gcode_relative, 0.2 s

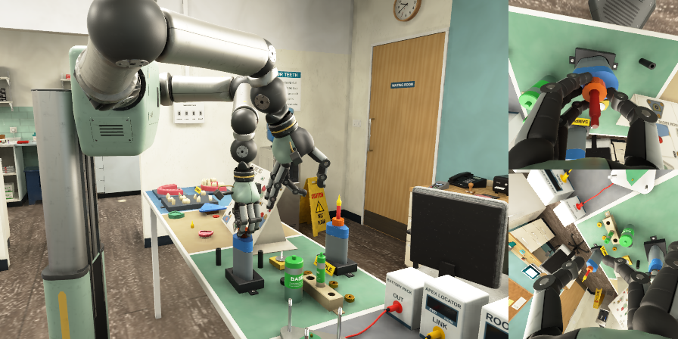R 522 -303 346, 46 18 -87, -89 13 -44, 27, tips 0 -23 145, 23 103 129, 0 22 147, -23 102 129. L 391 -84 171, 1 0 -100, -36 93 0, 34, tips 0 28 145, 23 -11 147, 0 -24 146, -23 -6 145. Base. Camera 289 -1080 525, 13 98 -17, 99 -13 0

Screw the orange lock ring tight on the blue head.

T1 G91 G1 X0.0 Y0.0 Z0.0 A0.0 B0.0 C0.0 S26.6
T2 G91 G1 X-0.8 Y0.6 Z-1.2 A0.0 B0.0 C-23.0 S18.9
T2 M100 (thumb) 0.0 -1.2 -0.1
T2 M100 (middle) 0.0 1.0 0.0
T2 M100 (ring) 0.0 1.1 0.1
